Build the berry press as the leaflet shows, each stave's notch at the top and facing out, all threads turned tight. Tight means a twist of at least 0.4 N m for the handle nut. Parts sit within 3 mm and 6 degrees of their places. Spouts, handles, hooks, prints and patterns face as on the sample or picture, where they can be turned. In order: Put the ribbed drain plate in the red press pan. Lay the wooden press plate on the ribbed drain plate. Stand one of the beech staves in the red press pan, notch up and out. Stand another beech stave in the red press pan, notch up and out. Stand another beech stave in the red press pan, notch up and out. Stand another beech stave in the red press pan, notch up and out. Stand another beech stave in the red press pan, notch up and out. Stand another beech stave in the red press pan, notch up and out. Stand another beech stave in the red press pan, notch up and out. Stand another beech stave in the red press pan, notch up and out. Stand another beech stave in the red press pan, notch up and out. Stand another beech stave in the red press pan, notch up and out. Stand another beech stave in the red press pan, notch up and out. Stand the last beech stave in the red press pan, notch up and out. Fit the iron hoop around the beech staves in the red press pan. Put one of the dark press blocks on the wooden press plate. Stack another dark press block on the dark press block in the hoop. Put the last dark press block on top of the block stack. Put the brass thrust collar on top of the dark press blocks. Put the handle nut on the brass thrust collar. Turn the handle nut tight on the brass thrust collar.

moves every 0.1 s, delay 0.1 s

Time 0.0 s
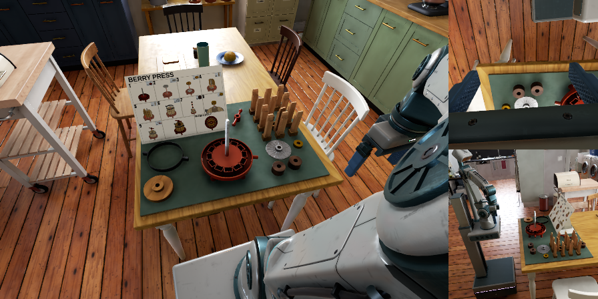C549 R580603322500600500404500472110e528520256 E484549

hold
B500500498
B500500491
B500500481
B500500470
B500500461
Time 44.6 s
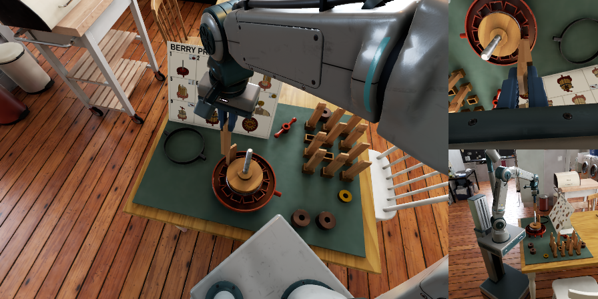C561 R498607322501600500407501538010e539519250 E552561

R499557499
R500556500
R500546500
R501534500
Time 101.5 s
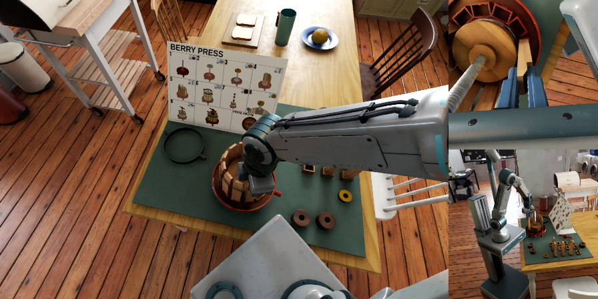C560 R515640298501600500514500401010e560521254 E552561

R500512500
R500506499
hold
hold
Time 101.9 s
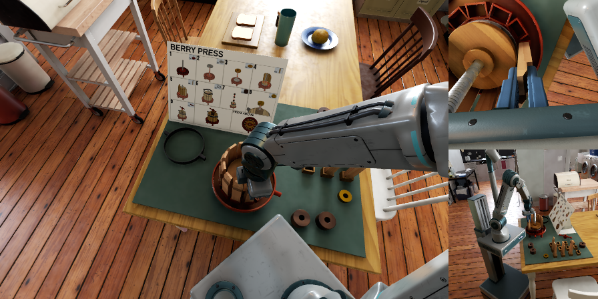C560 R515646299502600500514500401010e560523259 E552561

R501502500
R501502500499500500514
hold
R500501500500500500500
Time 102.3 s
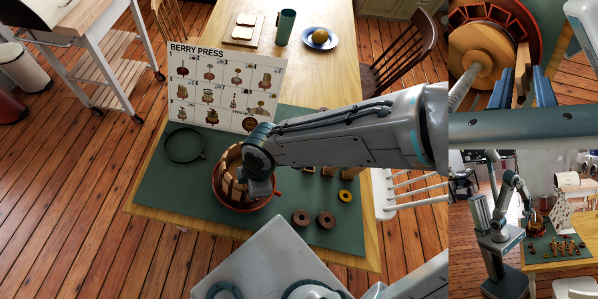C561 R515646298502600499514499401024e560523260 E552561

hold
R500497500
R500488501
R502478501
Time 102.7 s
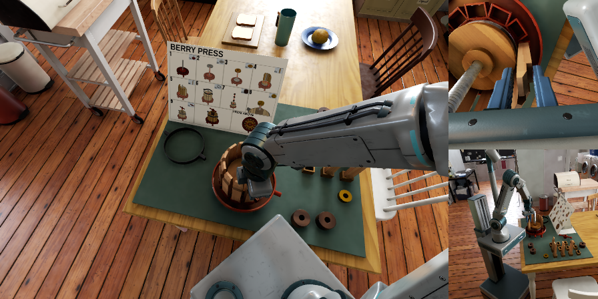C561 R515645298502600500514499401024e560523259 E552561

R511479503
R523487508500502500500
R538495515500505501500e517500490
R549499519500507501500
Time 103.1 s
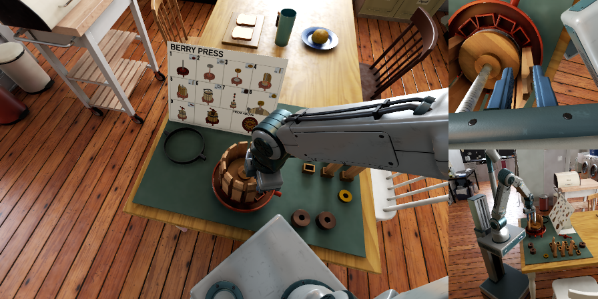C561 R521638301502600500512499401024e561521252 E552561

R555502521501509500500
R556504522501509500500
R555505522500509500500
R556505521500508500500
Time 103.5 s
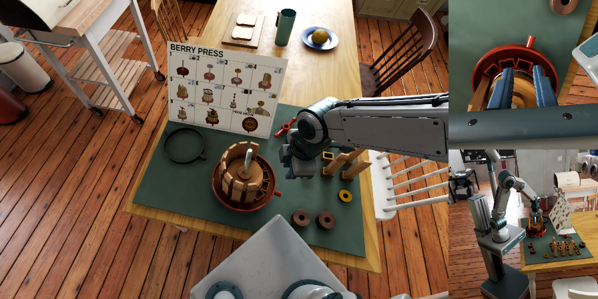C561 R543639309500600500500500400024e571522250 E552561

R556505521500508500500
R555505521501508500500
R556506522500509500500
R555507521500509499500
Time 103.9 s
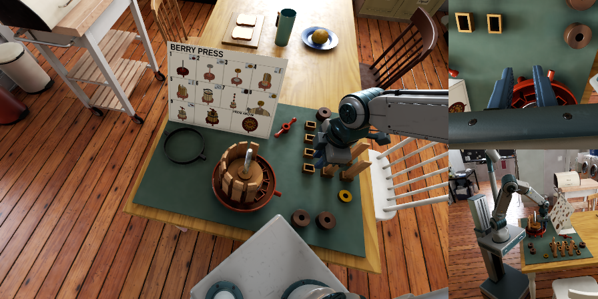C561 R566642318500600500489500401024e582527251 E552561

R553507520500508499500
R549507519501507500500
R537508514e522516505
R523509508
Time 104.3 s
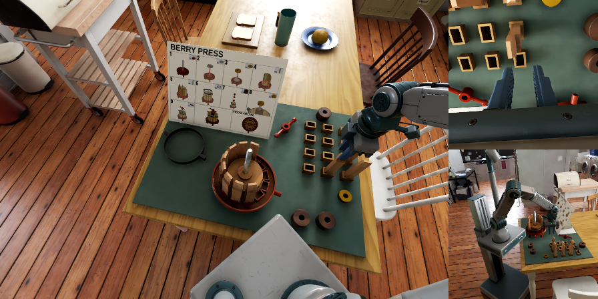C561 R587644326499600500478500402024e592533255 E552561

R509506504500500499500
hold
hold
hold
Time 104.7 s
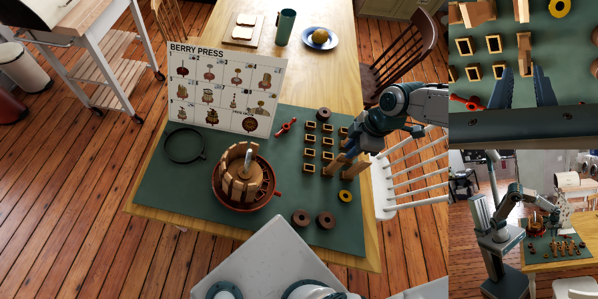C561 R590646327500600500478500403024e596537256 E552561

R500507500
R500515500
R499521500
R499522499
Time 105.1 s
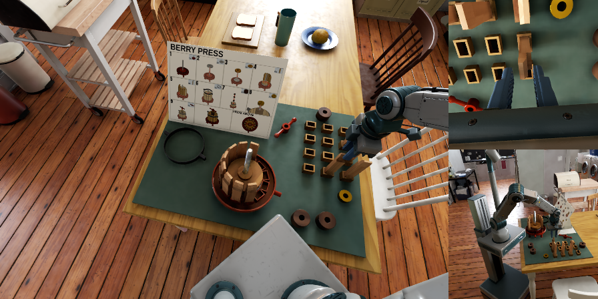C561 R590650327500600500478500403024e597538257 E552561

R499519500
R501514500
R500507500
hold
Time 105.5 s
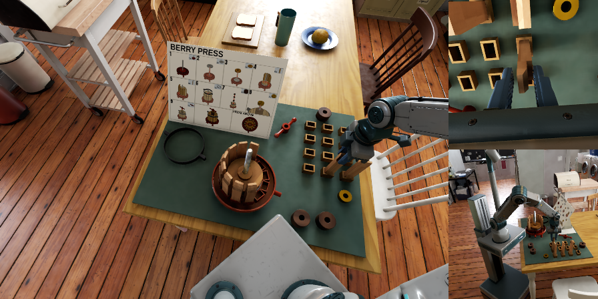C561 R590657327500600500478500402024e599541261 E552561

hold
R500500500500500500476
hold
hold
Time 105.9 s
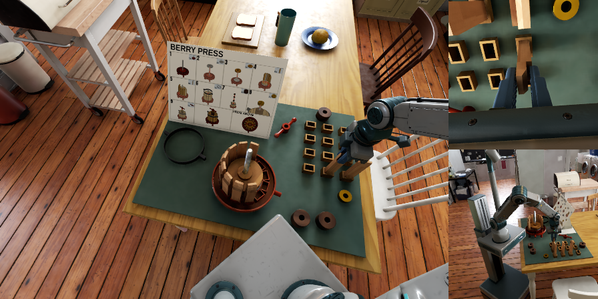C561 R590657327500600500478500402010e599541262 E552561

hold
R501498500
R501488500
R500476500
R498469499
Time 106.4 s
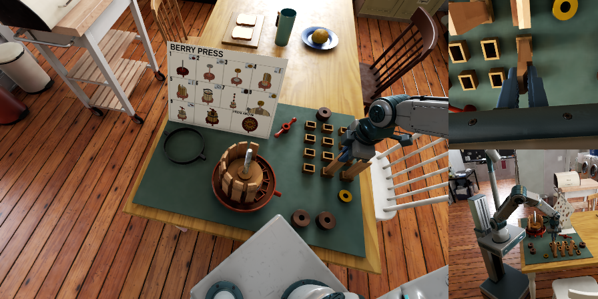C561 R590655327500600500478500403010e598541261 E552561

R496470498500499500500
R484476494500498500500
R473483490500496500500
R467489488500491500500
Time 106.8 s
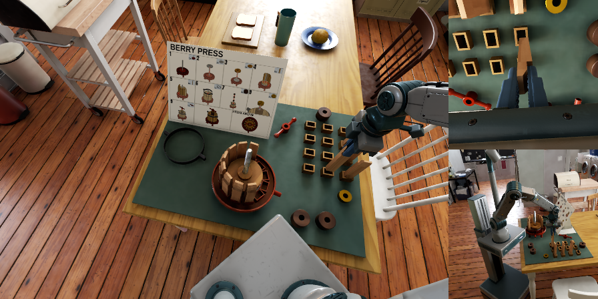C561 R586644325500600500479500402010e594535255 E552561

R468492488500486500500
R466493487500483500500
R461493485500481500500e489492493
R455492483499480500500
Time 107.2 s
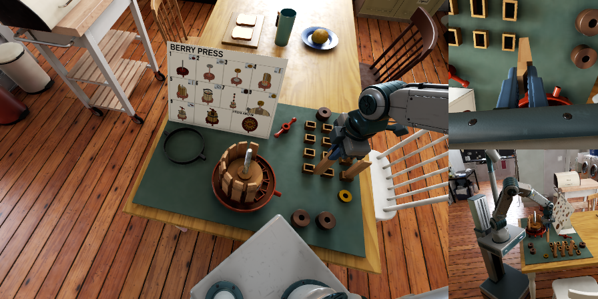C561 R572640320501600500499500400010e587530252 E552561

R451492481499479500500
R448492480499479500500
R448492480500480501500
R452492481500480501500
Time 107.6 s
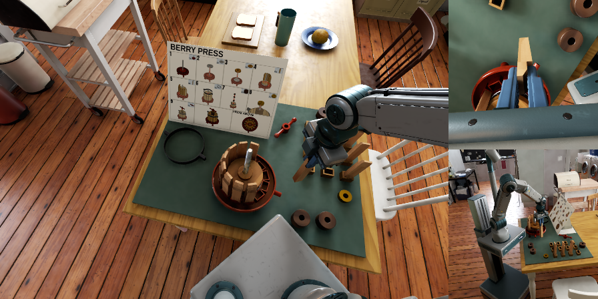C561 R552637313501600499528499404010e581526249 E552561

R456493483500480501500
R461495486499480500500
R465496487499482500500
R467497487500488500500
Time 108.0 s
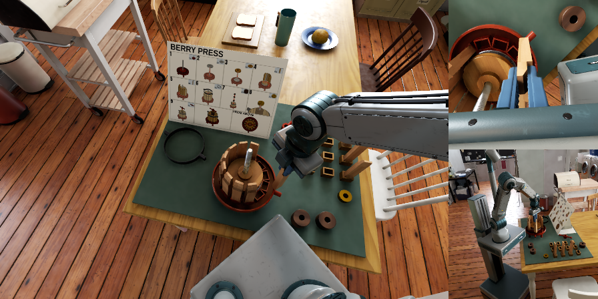C561 R535635307501600499554498416010e575523249 E552561

R467498487500494501500
R475503491500497501500
R486507495
R495506498
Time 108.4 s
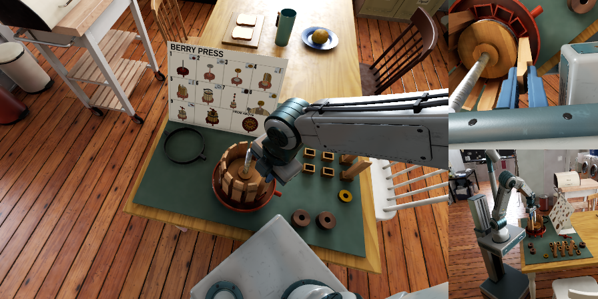C561 R524635302501600499562499421010e571523251 E552561

R499503499500500500500
hold
hold
hold
R500499500
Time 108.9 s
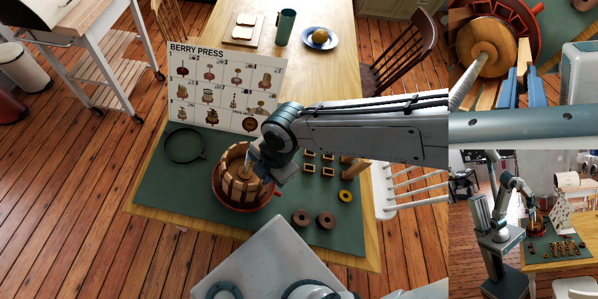C561 R523636302501600499562499421010e570523253 E552561

R500500500
R500503500
R500506499
R500509499
R500513500
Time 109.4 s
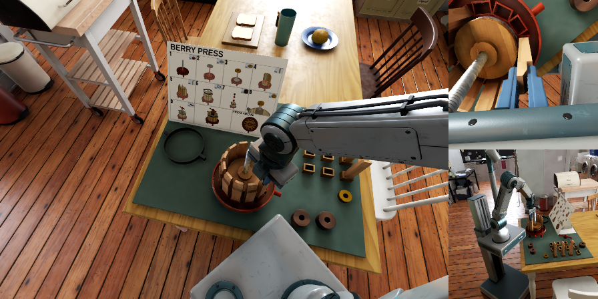C561 R523638302501600499562499421010e570523254 E552561

R500518500
R500518500
R500514500
R500508500
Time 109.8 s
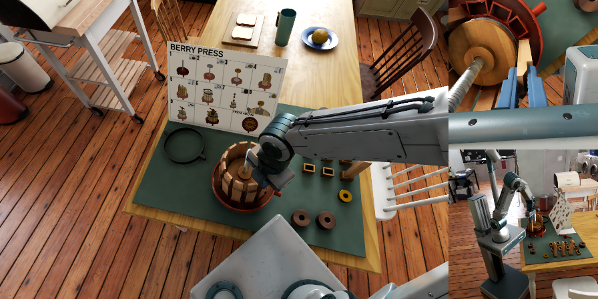C561 R523645302501600499562499421010e570525259 E552561

hold
hold
R500502500500500500514
hold
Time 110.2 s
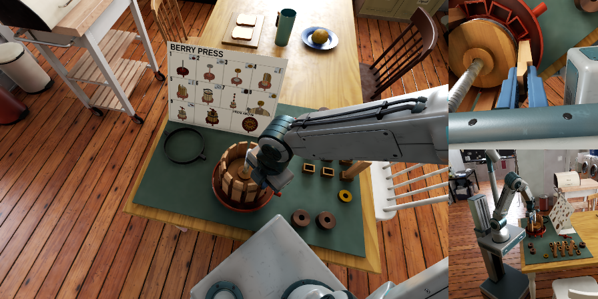C560 R523646302501600499562499421010e570526261 E552561

hold
hold
R500498500
R500487500
R503475501500501500500
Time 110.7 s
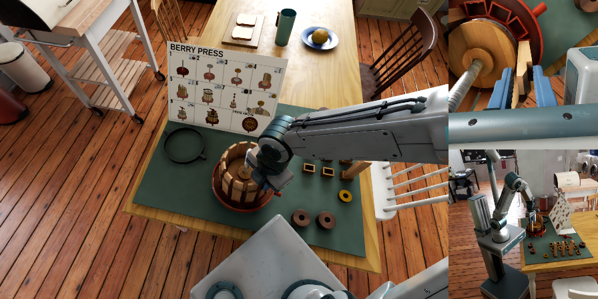C561 R523645302501600499562499421024e570526260 E552561

R515471503500504500500
R528476506500508500500
R537486509500512500500
R541494510500515500500
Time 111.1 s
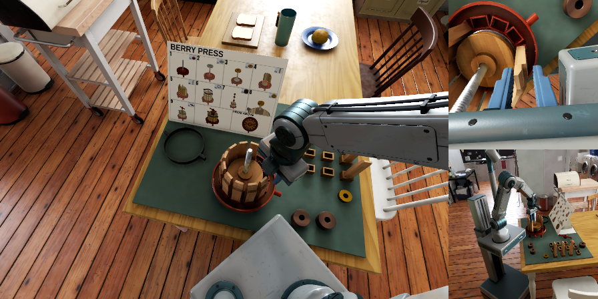C561 R530635303501600499555499417024e571523250 E552561

R547501511500518500500
R553504513500519500500
R557506514501519500500
R558507514501517500500
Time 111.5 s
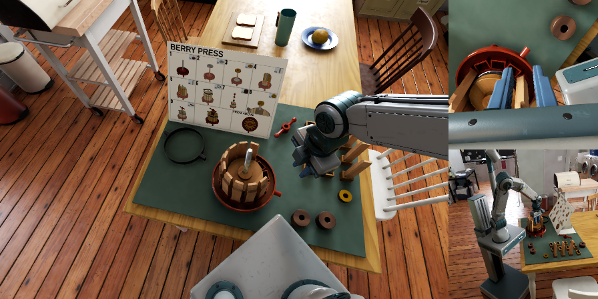C560 R550635308500600499533499406024e576523245 E552561

R557509513500516500500
R557509513500516499500
R558510514500517499500
R557509514501518499500
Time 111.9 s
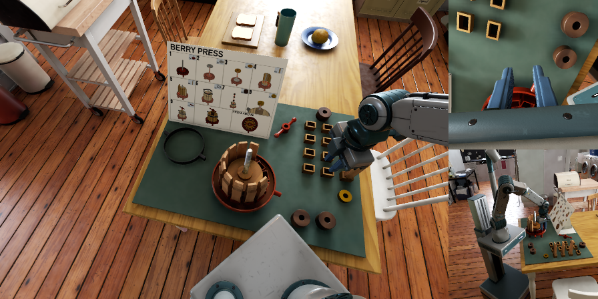C561 R573639313500600499510499401024e585526245 E552561

R555509513500519500500e525515504
R551509512500519500500e523515505
R547509510500515500500e521515505
R541509509500510499500e518514505
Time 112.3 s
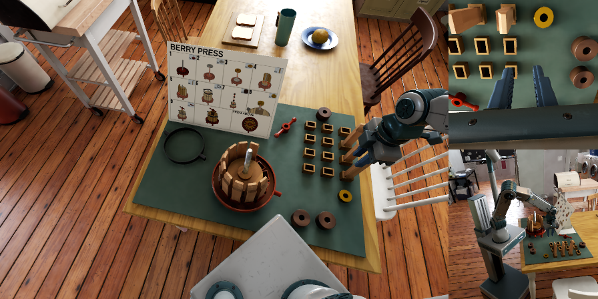C561 R595643319499600500484499401024e595532247 E552561

R531510507500505499500e515512505
R520510505
R509506503501501500500
R503502501
